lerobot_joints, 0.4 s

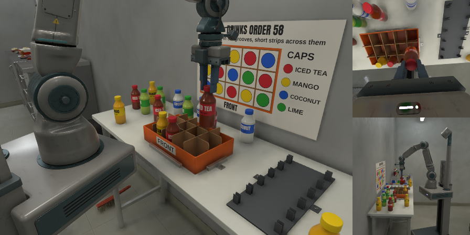R joints 19 10 -22 117 5 54 -24, 376 -252 252, 0 1 -100, -33 -94 -1, 28. Torso joints 533. Base. Camera -226 -519 434, 77 50 -39, 53 -85 -2
{"j1.pos": 19.2, "j2.pos": 10.2, "j3.pos": -21.6, "j4.pos": 116.6, "j5.pos": 4.9, "j6.pos": 54.4, "j7.pos": -24.2, "grip.pos": 26, "t1.pos": 532.8, "forward.pos": 0.0, "left.pos": 0.0, "turn_left.pos": 0.0}

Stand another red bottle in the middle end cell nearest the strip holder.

{"j1.pos": 20.4, "j2.pos": 12.6, "j3.pos": -21.7, "j4.pos": 118.0, "j5.pos": 6.0, "j6.pos": 50.7, "j7.pos": -26.3, "grip.pos": 22, "t1.pos": 532.9, "forward.pos": 0.0, "left.pos": 0.0, "turn_left.pos": 0.0}
